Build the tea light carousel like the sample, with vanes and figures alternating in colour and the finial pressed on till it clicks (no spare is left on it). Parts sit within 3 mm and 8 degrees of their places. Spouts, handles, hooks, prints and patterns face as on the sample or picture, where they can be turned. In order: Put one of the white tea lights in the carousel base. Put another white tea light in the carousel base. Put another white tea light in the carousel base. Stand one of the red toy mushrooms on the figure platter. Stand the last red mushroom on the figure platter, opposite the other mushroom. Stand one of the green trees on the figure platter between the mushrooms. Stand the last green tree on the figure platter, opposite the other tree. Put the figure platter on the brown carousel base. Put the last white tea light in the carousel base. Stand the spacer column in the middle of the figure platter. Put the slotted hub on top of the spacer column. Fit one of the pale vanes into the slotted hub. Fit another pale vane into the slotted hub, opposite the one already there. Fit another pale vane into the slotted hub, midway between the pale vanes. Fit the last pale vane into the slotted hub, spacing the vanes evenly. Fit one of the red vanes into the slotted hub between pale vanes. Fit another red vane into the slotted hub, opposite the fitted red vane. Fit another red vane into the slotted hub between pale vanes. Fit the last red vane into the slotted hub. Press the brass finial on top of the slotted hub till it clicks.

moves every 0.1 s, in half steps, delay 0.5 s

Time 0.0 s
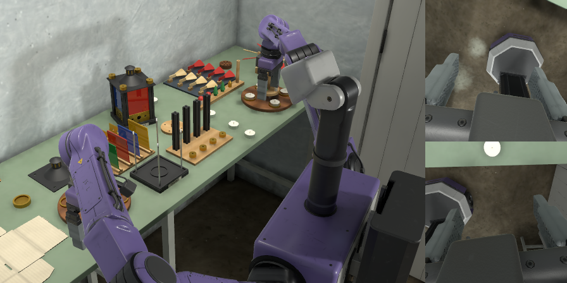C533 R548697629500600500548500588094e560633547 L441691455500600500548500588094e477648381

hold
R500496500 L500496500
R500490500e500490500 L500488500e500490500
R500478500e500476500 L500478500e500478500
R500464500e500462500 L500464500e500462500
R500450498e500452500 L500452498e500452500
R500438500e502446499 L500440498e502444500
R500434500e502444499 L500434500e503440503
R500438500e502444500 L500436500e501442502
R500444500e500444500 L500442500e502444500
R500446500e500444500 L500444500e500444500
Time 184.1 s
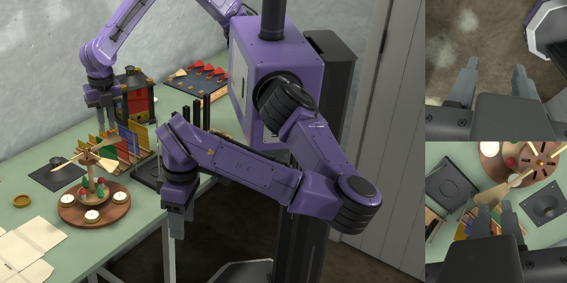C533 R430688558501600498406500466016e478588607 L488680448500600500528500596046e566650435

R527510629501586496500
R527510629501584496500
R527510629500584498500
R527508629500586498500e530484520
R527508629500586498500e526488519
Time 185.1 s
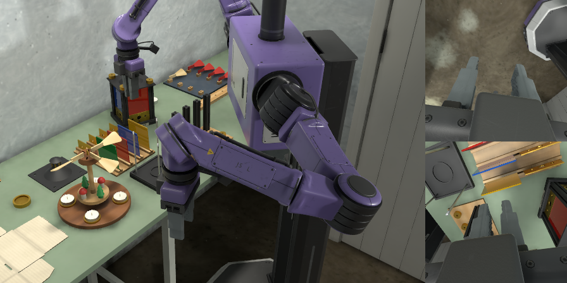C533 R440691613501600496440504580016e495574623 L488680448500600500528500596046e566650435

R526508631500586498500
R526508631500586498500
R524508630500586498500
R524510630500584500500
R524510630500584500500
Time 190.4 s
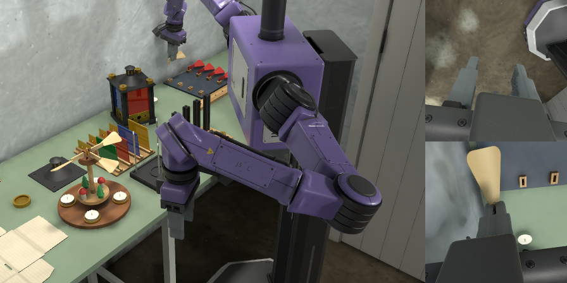C533 R460713732492599506582510443002e480603667 L488680448500600500528500596046e566650435

R487480334499462496500e526458385
R485486333499462498500e529466388
R481490332499462498500e533474389
R479490333499462498500
R474490334499462498500
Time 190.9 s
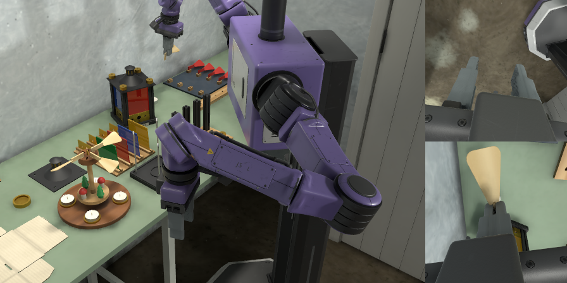C533 R459697703492600504592509462002e484584644 L488680448500600500528500596046e566650435

R470490335499462498500
R466490336497462495500
R463492338497462495500e544500427
R459492339499462496500e542494459
R455492340499462498500e535490491
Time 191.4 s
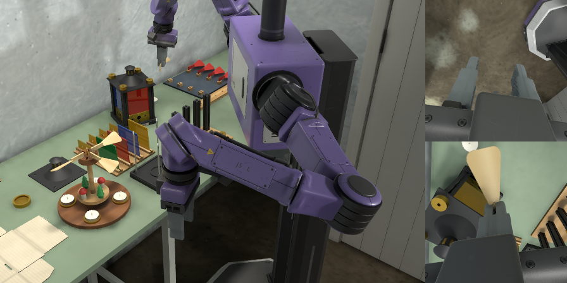C533 R456694670493600502599507487002e491577621 L488680448500600500528500596046e566650435

R448490340499462498500e521488516
R444488341498462500500e501494519
R438488341498462500500e484502514
R433488342498462500500e467510508
R431488344499462498500e450518508
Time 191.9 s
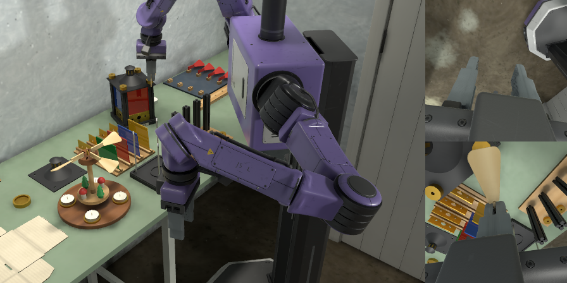C533 R449691634495600501599504516002e502575603 L488680447500600500528500596046e566650435

R428488345499462498500e438524507
R426488347499462498500e433534497
R423490348498464500500e425544493
R423490348500464500500e427554477
R423490348500464500500e425562472
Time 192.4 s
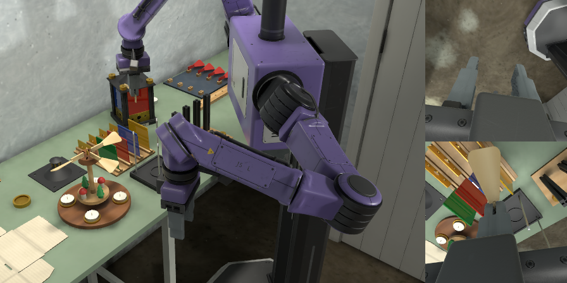C533 R438689603496600501591503541002e499576605 L488680448500600500528500596046e566650435

R425490351500464500500e422574466
R430494356500464500500e419584469
R439506377500470500500e426588473
R450518405498476500500e437584480
R468528440498486501500e456564485
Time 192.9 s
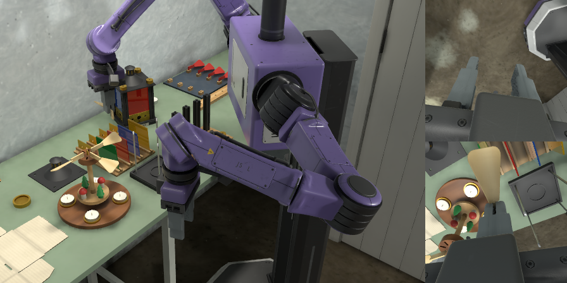C533 R425687576498600501580501561002e488582603 L488680448500600500528500596046e566650435

R483530469
R493522488
R499512496
hold
hold
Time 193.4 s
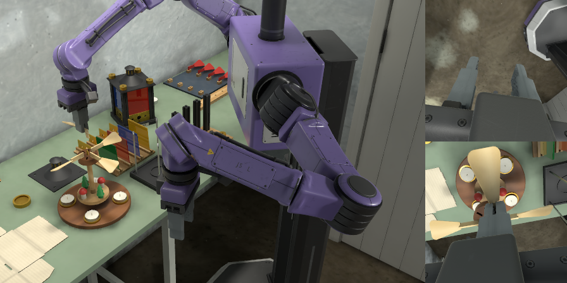C533 R412687549499600502564499577002e473598596 L488680447500600500528500596046e566650435

hold
hold
R500502500
R500506502502500500500
R500510502501502502500
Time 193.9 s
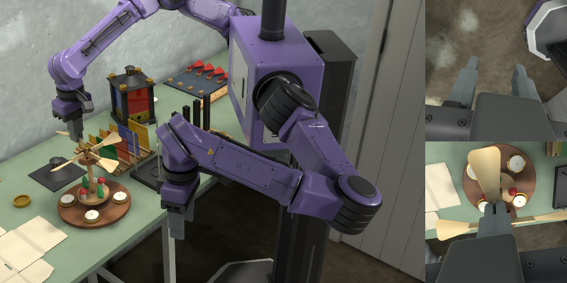C533 R410691545498600501561501579002e470604595 L488680448500600500528500596046e566650435

R500512502503502503500e498504500
R500514502e497504503
R501514502503502503500e492506506
R501514502
R500514502
R500514500
R500514500500498500500
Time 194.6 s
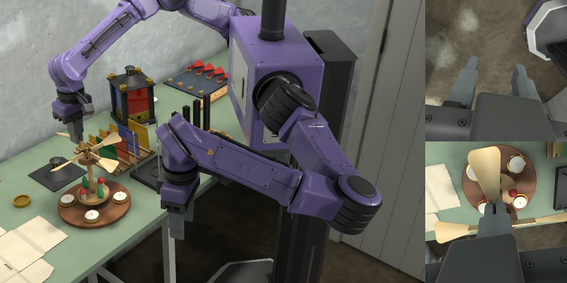C533 R410693545497600502562501579002e469604595 L488680448500600500528500596046e566650435

R500516500500496500500
R498516500500494500500
R498518500
R498518500
R498520500
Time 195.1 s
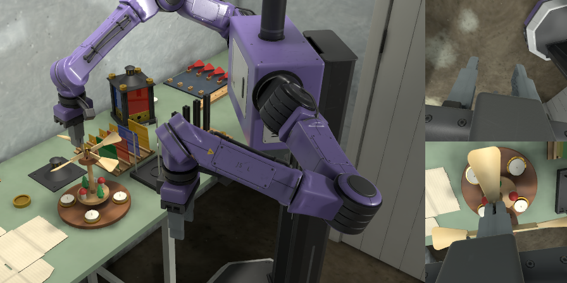C533 R410695545496600503563500578002e468605595 L488680448500600500528500596046e566650435

R498520500
R498518500
R498500500500500500500
hold
hold
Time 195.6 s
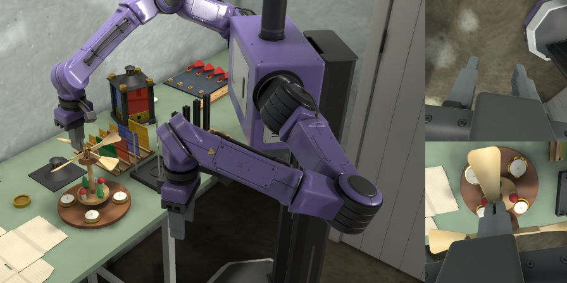C533 R410697545496600502560501580002e468607595 L488680448500600500528500596046e566650435

hold
hold
hold
R500498502
R500496502
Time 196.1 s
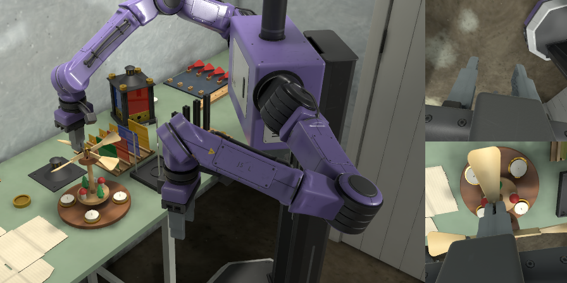C533 R410698545496600502560501580002e467607595 L488680448500600500528500596046e566650435

hold
R500496502500500500511
hold
hold
hold
R500498500
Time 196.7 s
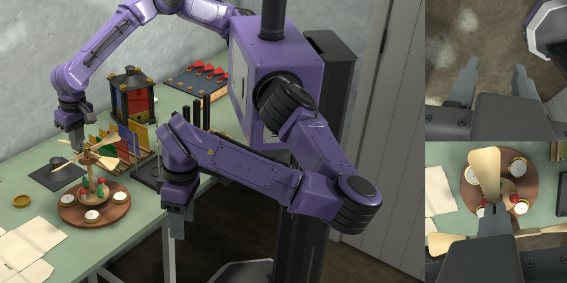C533 R410698545496600502560500580002e468607595 L488680448500600500528500596046e566650435

R500488500
R500472500
R501454504
R504444509500502500500
R516450533500508500500
R529462563500514500503
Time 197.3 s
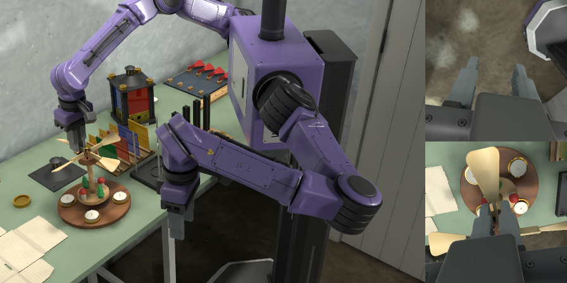C533 R410698545496600502560500580013e468607595 L488680448500600500528500596046e566650435

R545480598500522500500
R554496626500528500500e540422576
R563506642500532498500e545428582
R567512649499534498500
R569514650499534498500
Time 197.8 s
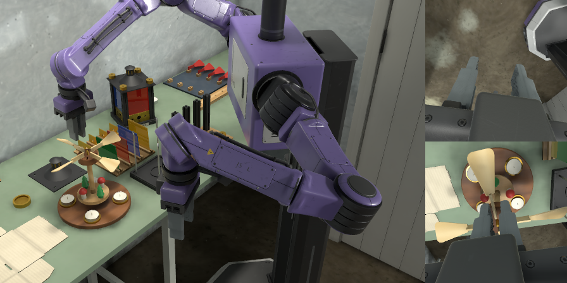C533 R412688549496600503563501578013e471599599 L487680447500600500528500596046e566650435

R569514650499534498500
R569514650500534498500
R569514650500534498500e554462572
R569516650500534498500e554468570
R571516650500534498500e554474570
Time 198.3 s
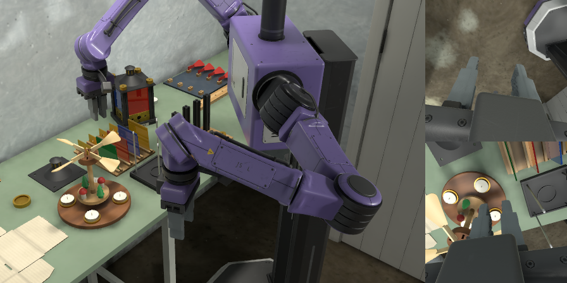C533 R423689576496600502578501563016e480584615 L488680448500600500528500596046e566650435

R571516650500534498500
R573514649500534498500
R576514647500534498500
R578516646500534498500e553484518
R578516646500534498500e538482479
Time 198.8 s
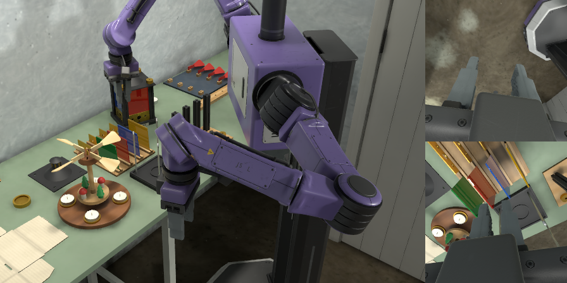C533 R435691604497600502589501545016e489578627 L488680448500600500528500596046e566650435

R578514646502534500500e523486460
R578512646502534500500e511490472
R581512645502534500500e507496496
R582512645502534499500e503502519
R584512646502534499500e503506536
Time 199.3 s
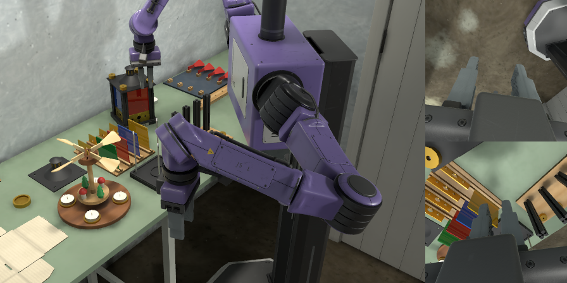C533 R449694634499600501597501523016e500574639 L488680448500600500528500596046e566650435

R587514644502534499500e503510546
R589514643502534500500e503514554
R592514641502534499500e498518557
R592512641502534499500e486524554
R594514640500534498500e470530554
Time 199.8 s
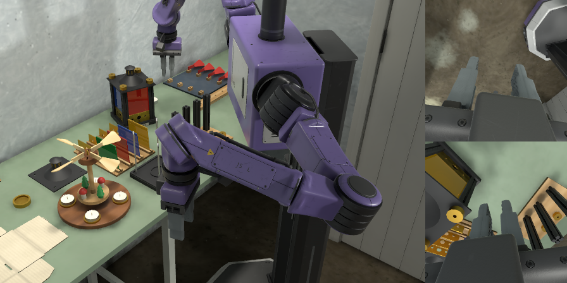C533 R466697665499600501600501497016e505572639 L488680448500600500528500596046e566650435

R594518642500534498500e458540557
R594524640502534499500e452550566
R592530639502534499500e448564573
R593538637502532499500e449578584
R589548636502532499500e458592592
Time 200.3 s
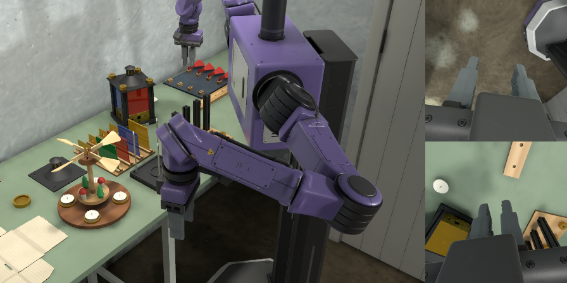C533 R482700690499600500597501476016e505575649 L488680448500600500528500596046e566650435

R585568629502530499500e478602600
R577586617502526500500e503608602
R561600590504520501500e520604592
R544604563504514501500e524592574
R524588537504508499500e520572553
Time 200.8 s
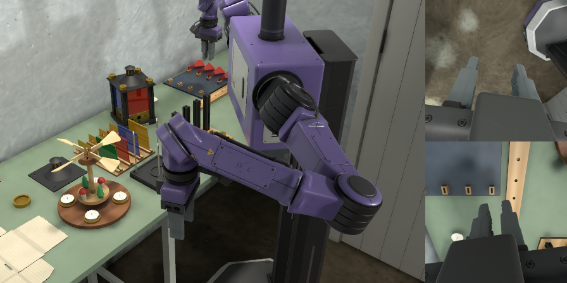C533 R499706718500600499588500453016e496585662 L488680448500600500528500596046e566650435

R512564519
R504536509
hold
hold
hold
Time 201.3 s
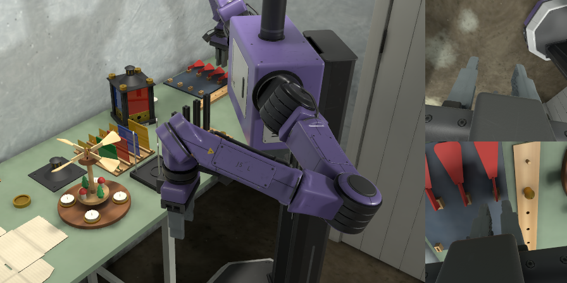C533 R512725737499600499580500440016e496606682 L488680448500600500528500596046e566650435

hold
R500510500
R500520500
R500534498
R500538500
R500534500
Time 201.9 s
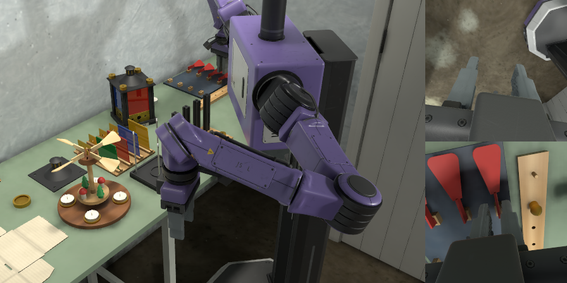C533 R513731738500600500579500439016e497612686 L488680448500600500528500596046e566650435

R500524500
R500512500
R500504500500500500484
hold
hold
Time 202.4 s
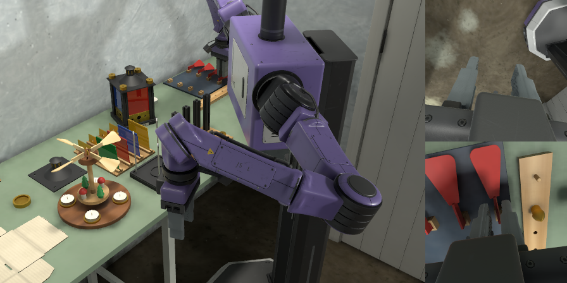C533 R513735738500600500579500439016e498615687 L488680448500600500528500596046e566650435

hold
R500498500
R500488500
R500472500
R500446500
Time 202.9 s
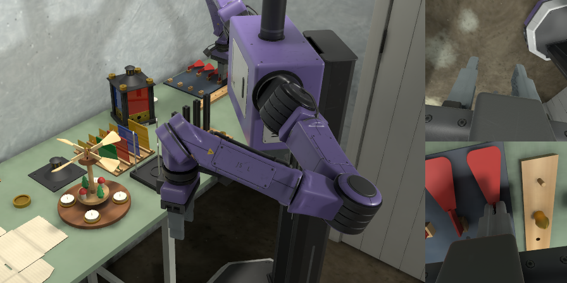C533 R513738738500600500579500439002e498617689 L488680448500600500528500596046e566650435

R499424496500498500500
R492394490500492500500
R485372480498482500500
R476360465498470500500
R466360448498456500500
R455376433498444500500
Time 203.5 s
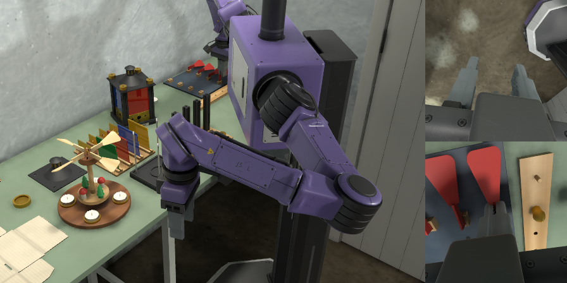C533 R513733738500600501579500439002e498615687 L488680448500600500528500596046e566650435

R446392420498432500500e472420392
R439414410498422500500e475432390
R434430404498416500500e481440390
R431446400498412500500
R429458397498410500500e498456396
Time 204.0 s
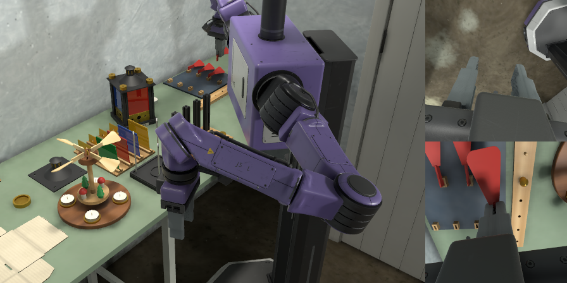C533 R508705731500600501591501458002e494593670 L488680448500600500528500596046e566650435

R427470397500410500500e495466398
R428480395500408500500e500472403
R426486394498408500500e507476409
R426492394498406500500e504484410
R428496395498406500500e509488416
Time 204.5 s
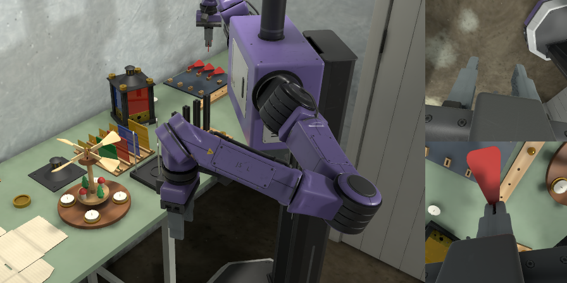C533 R496691714500600501600500507002e491582652 L487680448500600500528500596046e566650435

R428498393498406500500e507492415
R431498391498406501500e511494416
R431498389498406501500
R434500388498406501500
R436500388500406500500
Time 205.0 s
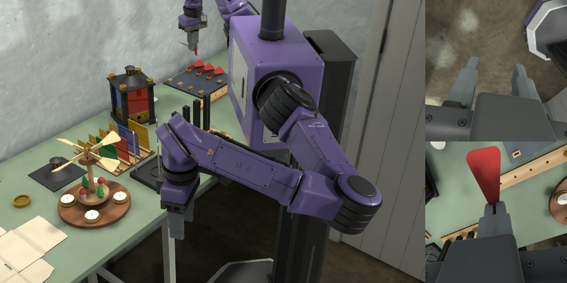C533 R482687693500600501576500565002e492576632 L488680448500600500528500596046e566650435

R438498387500406500500
R441498386498406501500
R441498386498406501500
R443498384498406501500
R443498384498406501500
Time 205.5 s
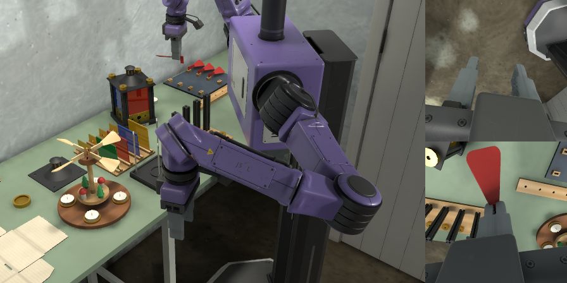C533 R469687671499600500520500598002e495575616 L487680448500600500528500596046e566650435

R446498381498406501500
R448498379498404500500
R451498378498404500500e510498492
R453498378498406501500e504500493
R455498377498406501500e496498507
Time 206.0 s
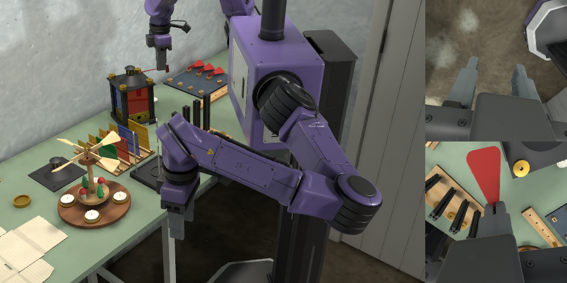C533 R457687648499600500457500590002e503574608 L488680448500600500528500596046e566650435

R458496376498406501500e489498520
R460496374498406501500e482500520
R462496375498406501500e477506511
R463498373498406500500e471510501
R464498373498406500500e464514497
